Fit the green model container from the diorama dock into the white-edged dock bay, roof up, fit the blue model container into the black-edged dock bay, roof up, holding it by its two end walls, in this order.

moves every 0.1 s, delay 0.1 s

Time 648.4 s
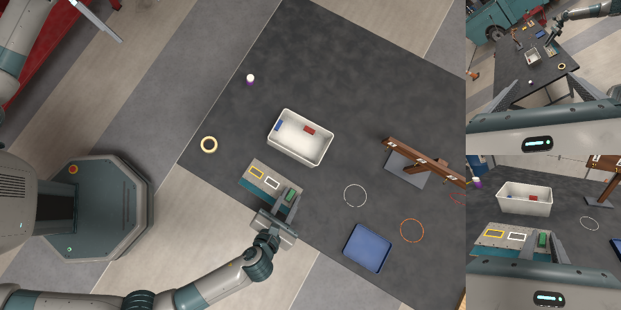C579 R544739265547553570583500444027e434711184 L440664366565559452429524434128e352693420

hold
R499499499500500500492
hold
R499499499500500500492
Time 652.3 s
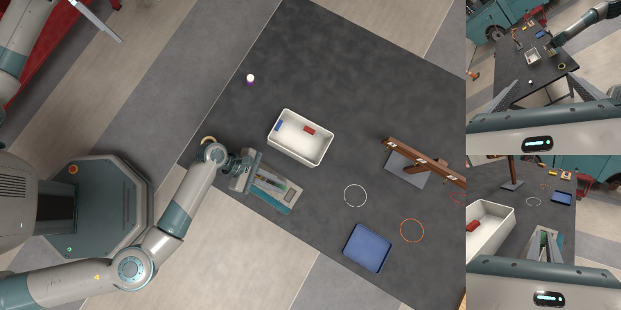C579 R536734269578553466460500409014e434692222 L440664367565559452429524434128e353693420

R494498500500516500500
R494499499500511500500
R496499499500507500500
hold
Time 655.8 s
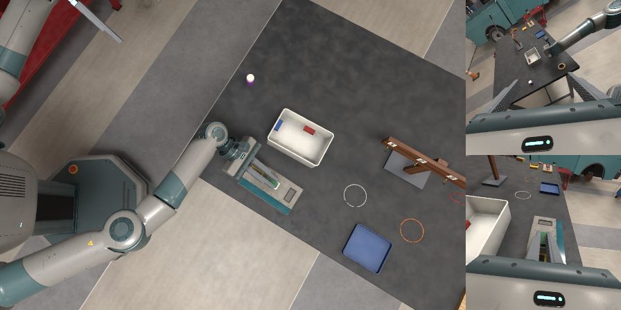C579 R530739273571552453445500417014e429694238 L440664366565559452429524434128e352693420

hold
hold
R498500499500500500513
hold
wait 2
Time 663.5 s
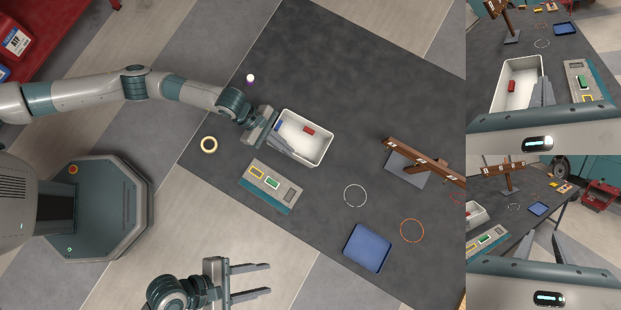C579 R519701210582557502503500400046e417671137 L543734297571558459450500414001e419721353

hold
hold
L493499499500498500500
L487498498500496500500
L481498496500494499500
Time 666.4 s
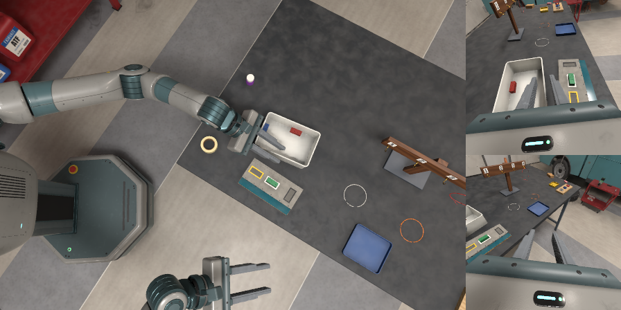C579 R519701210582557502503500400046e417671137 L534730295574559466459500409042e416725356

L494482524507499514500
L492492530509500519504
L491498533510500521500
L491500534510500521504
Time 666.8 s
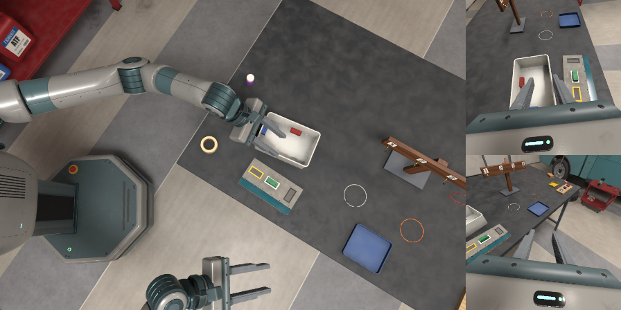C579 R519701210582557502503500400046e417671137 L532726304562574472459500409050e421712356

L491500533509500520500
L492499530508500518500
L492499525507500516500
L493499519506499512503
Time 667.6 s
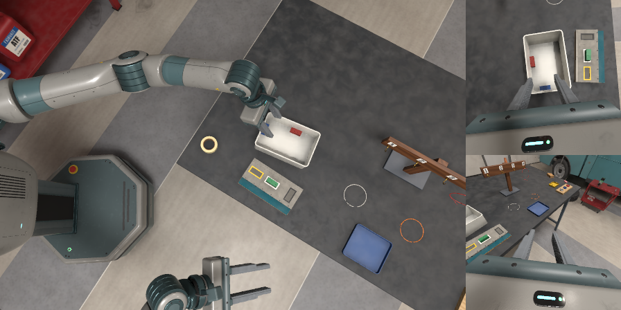C579 R519701210582557502503500400046e417671137 L529726318538591483459500409057e426695349

hold
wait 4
L498499501
hold
hold
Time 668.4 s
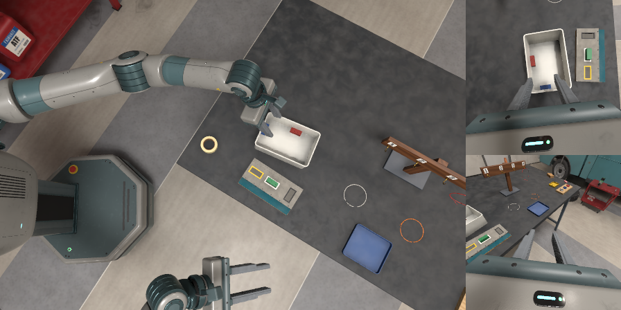C579 R519701210582557502503500400046e417671137 L529726318537591484459500409057e426694349

hold
L498502501501500502492
L498507501502500503500
L497517500505500506495
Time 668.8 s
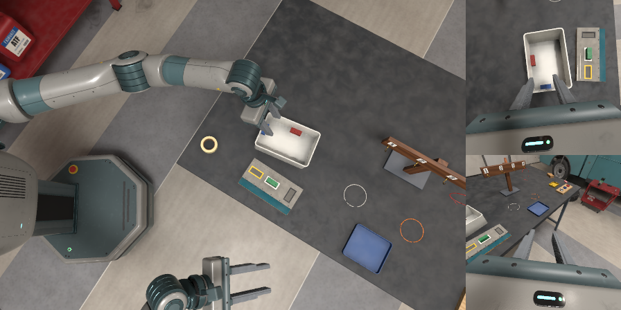C579 R519701210582557502503500400046e417671137 L529727318536592484459500409049e426694348

L496526501508500509500
L495531501509500511500
L495531501509500511500
L495526501507500508500
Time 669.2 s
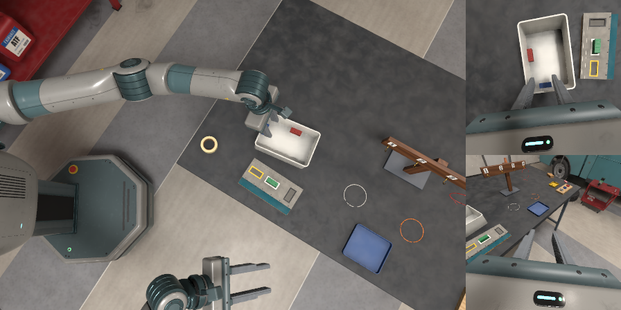C579 R519701210582557502503500400046e417671137 L528737318525596492459503409045e429691339

L495522501505500506500
L496516502
L496511502
L497506501
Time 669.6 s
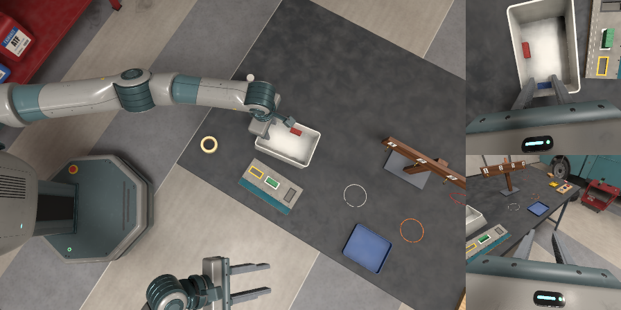C579 R519701210582557502503500400046e417671137 L527743319520598496459505409045e430690333

hold
hold
L497500500500500500492
hold
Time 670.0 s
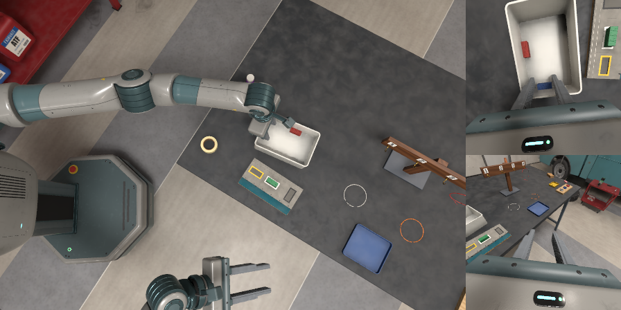C579 R519701209582557502503500400046e417671137 L527744319520598497459505409039e430691333

L497499500500500500492
hold
L498499500500500500492
hold
hold
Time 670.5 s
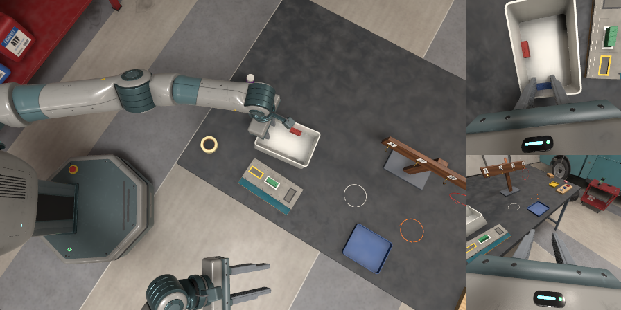C579 R519701209582557502503500400046e417671137 L527744318520598497459505409037e430691332

hold
hold
hold
L497499500
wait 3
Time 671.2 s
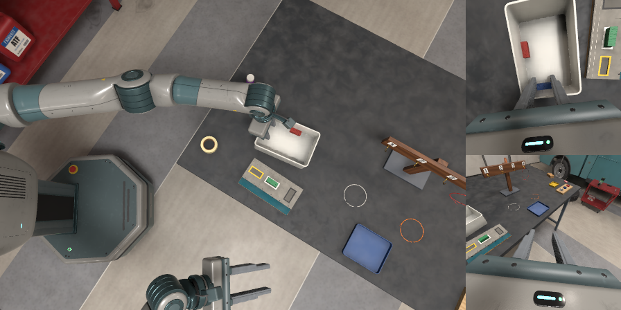C579 R519701210582557502503500400046e417671137 L527744318520598497459505409037e430691333

L500497497499500499500
L504495493498500497500
L510494487497500493500
L514495482496500491500
L516496480495500489500
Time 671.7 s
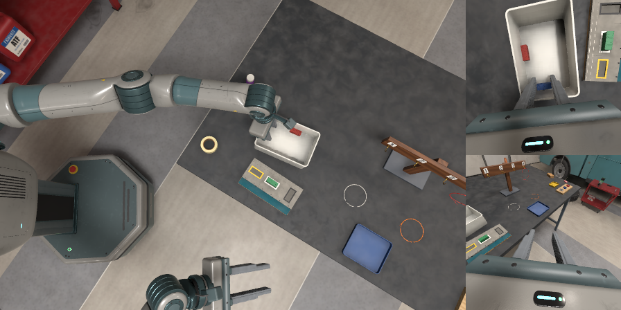C579 R519701209582557502503500400046e417671137 L530743316524597495459505409037e430691333

L516497480495500490500
L513499484496500492500
L509500489497500494500
L504501494
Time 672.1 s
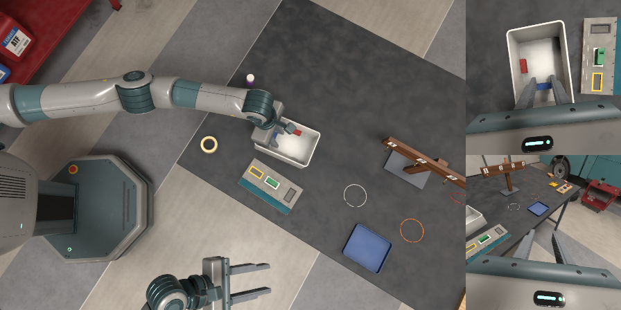C579 R519701210582557502503500400046e417671137 L535743310533594490459505409037e430694333

L501501498499501498510
L499500500500500499508
L498499500500500500500
hold
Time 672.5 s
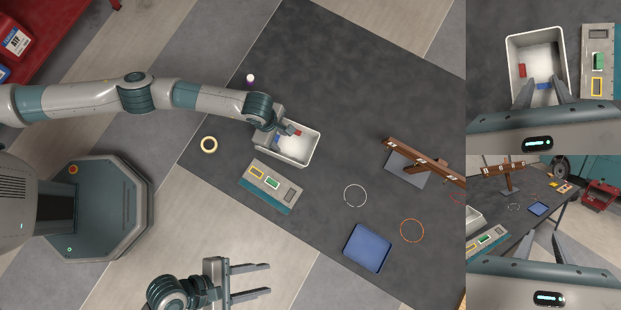C579 R519701210582557502503500400046e417671137 L536743309536593489459505409045e430695333

hold
L498499500499500498500
L498499500498500497500
L497499501496501493500
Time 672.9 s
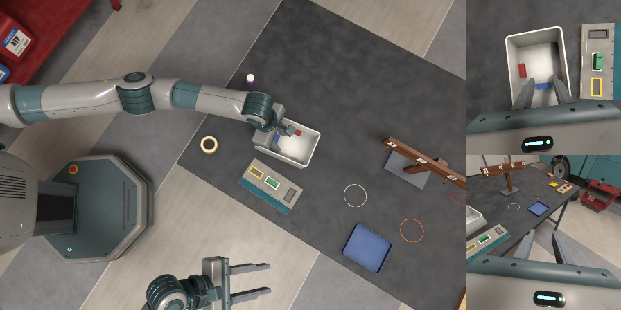C579 R519701209582557502503500400046e417671137 L536743308536593489459505409045e429696334

L497498502493501490500e490531532
L496498503491501487500
L496497503490501484500
L495497502490501484500
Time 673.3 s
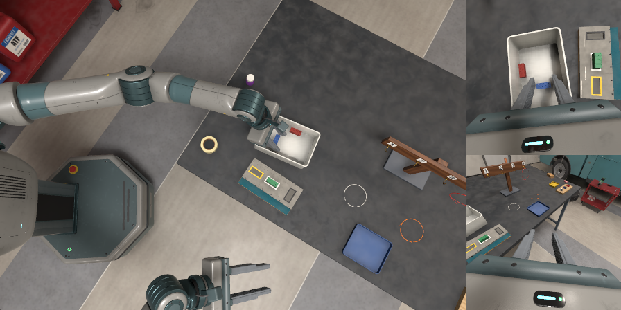C579 R519701210582557502503500400046e417671137 L536743309546587482459503409045e425707347

L495498501490501485500
L496498500491501487500
L497498500493501489500
L497499501495501492500
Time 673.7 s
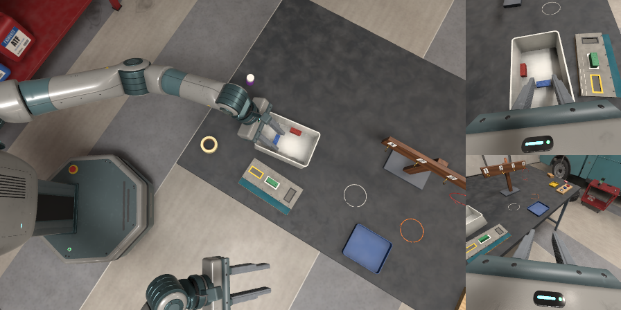C579 R519700210582557502503500400046e417671137 L535742309560576474459501409045e418718357

L498499501496501495500
hold
hold
hold
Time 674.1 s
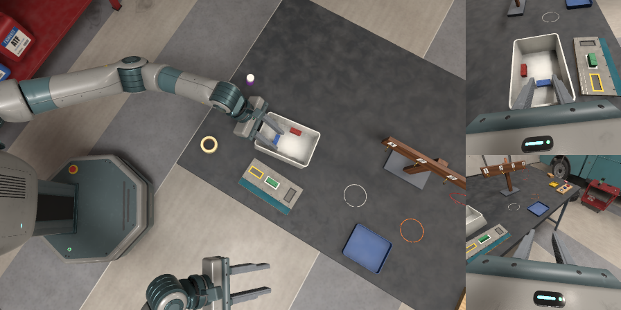C579 R519701210582557502503500400046e417671137 L534742309564571470458500409045e416721360

L499499500500500500492
hold
L499499500500500500492
L498498500500500499492
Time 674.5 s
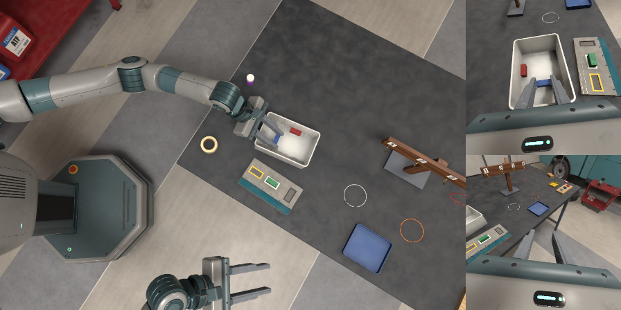C579 R519701210582557502503500400046e417671137 L534742309564571470458499409038e416721360

hold
L499499500500500500492
hold
L499499500
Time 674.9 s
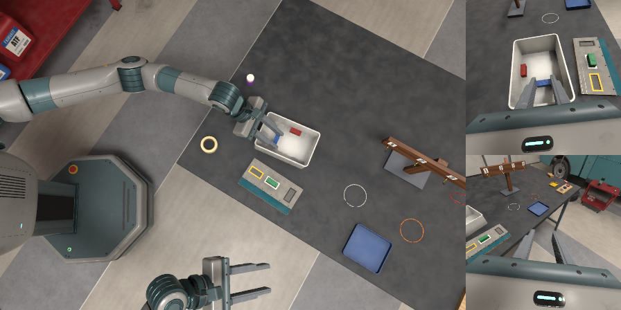C579 R519701210582557502503500400046e417671137 L534742309564571470458500409037e416721360

hold
hold
L500494500
L502487499
L502474498
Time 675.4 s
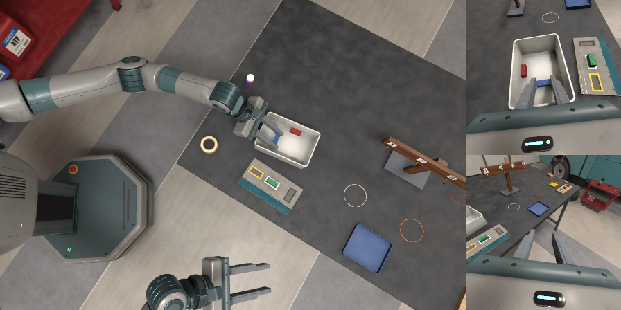C579 R519701210582557502503500400046e417671137 L535742309564571470458500409037e416720359

L502462497
L503450492
L504447485501501500500
L507457468501503499500
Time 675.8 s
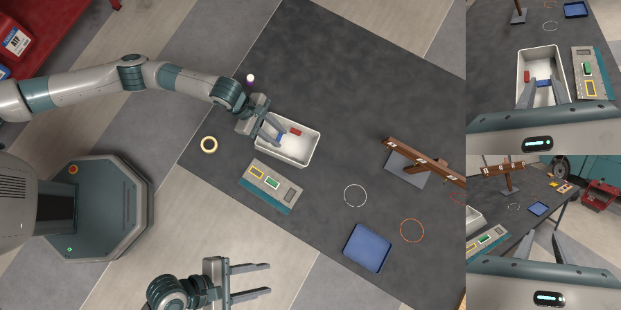C579 R519701210582557502503500400046e417671137 L536730308564571470458499409037e420712357

L509473453500505499500e518481462
L510489441500506499500
L511499436500507500500
L511506436500507500500
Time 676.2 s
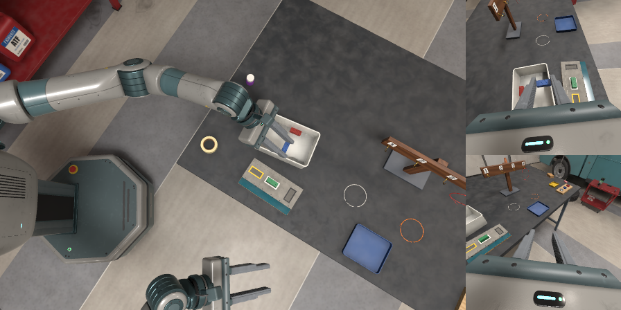C579 R519701210582557502503500400046e417671137 L539721292562571467453500412037e426706344

L511512437500507499500
L509519444500505499500
L508526452500504499500
L506529464500503500500
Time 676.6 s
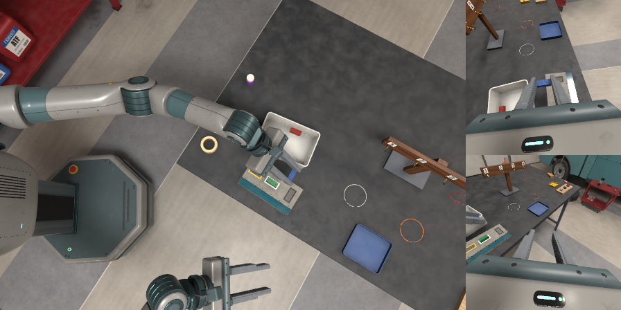C579 R519701209582557502503500400046e417671137 L543726272560571462446500416037e429704329

L504528475
L501521486
L500513493
L499507498
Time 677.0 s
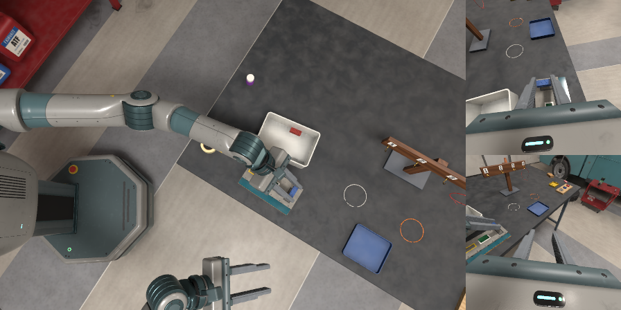C579 R519701209582557502503500400046e417671137 L545735264559571461445500417037e429707323

L499503499
hold
L498500500
L498500500
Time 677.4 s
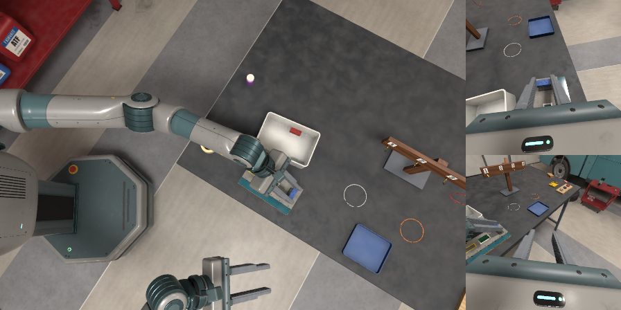C579 R519701209582557502503500400046e417671137 L545737263559571461445500417037e429707323

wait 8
L499498501
hold
hold
hold
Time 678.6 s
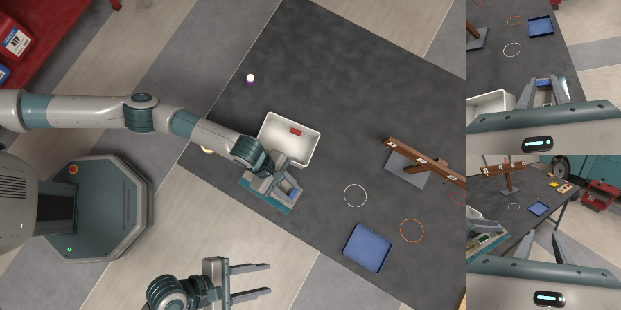C579 R519701209582557502503500400046e417671137 L545737263559571461445500417037e429707323

L497500501500501499500
L496501501
L495502501500501500500
L495502500
L496502500
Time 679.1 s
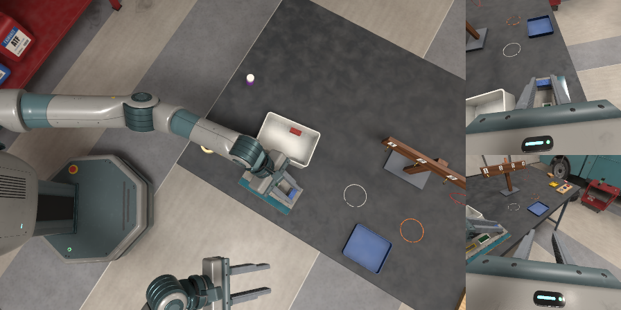C579 R519701209582557502503500400046e417671137 L545737263559571461444500417037e429708324

L497502500
hold
hold
hold
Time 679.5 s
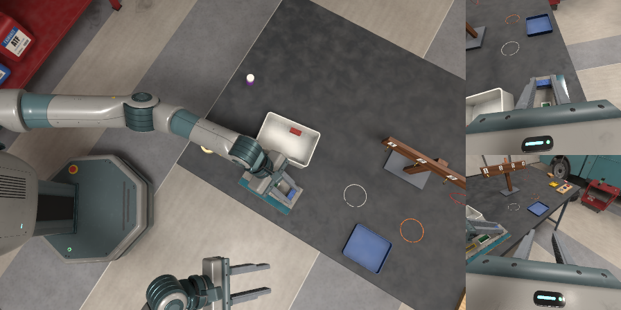C579 R519701209582557502503500400046e417671137 L544738263558571460444500417037e429709324

L499500501
L499501501
hold
L498501501
L498502501
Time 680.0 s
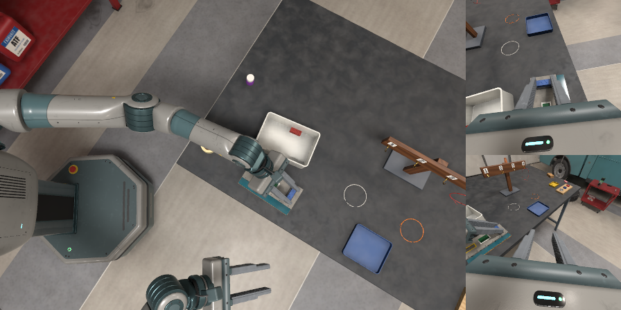C579 R519701209582557502503500400046e417671137 L544739263558571460444500417037e429709324

L498503501
hold
hold
hold
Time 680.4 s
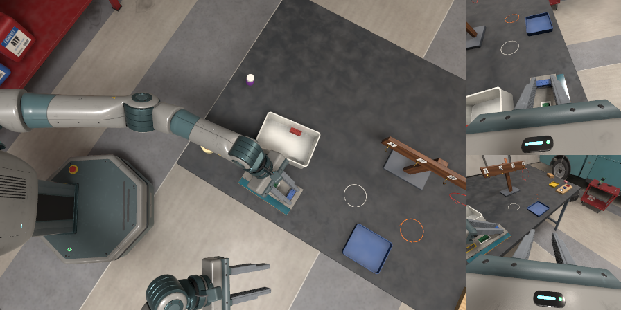C579 R519701209582557502503500400046e417671137 L544740263558571460444500417037e428710324

hold
L499500501500500500510
L499500501500500500505
hold
R499499501
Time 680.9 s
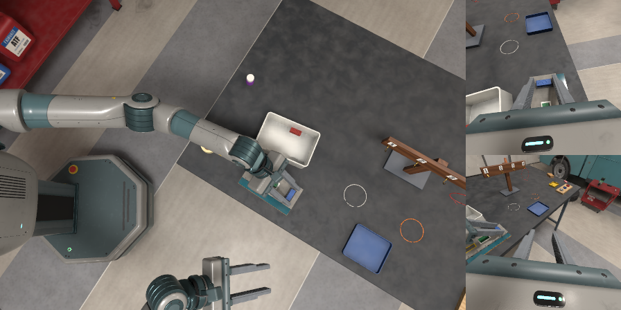C579 R519701209582557502503500400046e417671137 L544740263558571460444500417042e428710324

L498498500
L498493500
L498486501500500500504
L496472502499500499500
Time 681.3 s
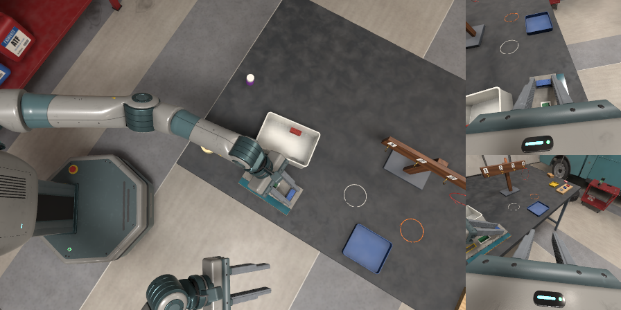C579 R519701209582557502503500400046e417671137 L544739263558571460444500417042e429709324

L491461503498500497500e501494509
L481455505496500494500
L472456508494500491500
L468462509493500491500
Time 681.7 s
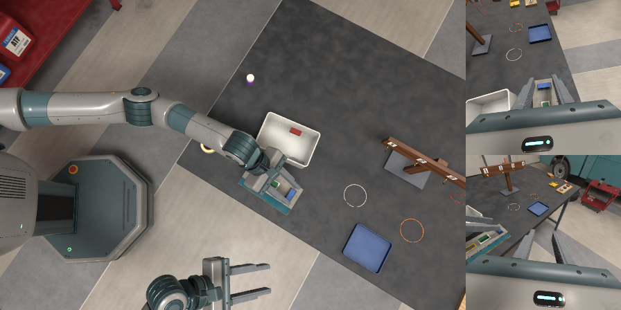C579 R519701209582557502503500400046e417671137 L540726264562566458444500417046e428710331

L470468508494500491500
L477477505495501494500
L484484503496501496500
L491491502
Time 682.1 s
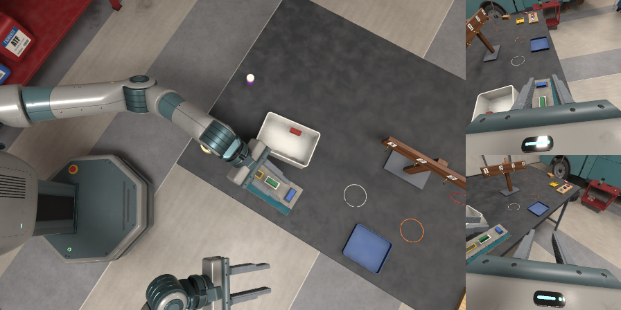C579 R519701209582557502503500400046e417671137 L532717266567558455444500417046e424715341

L495495501499500499500
hold
hold
hold
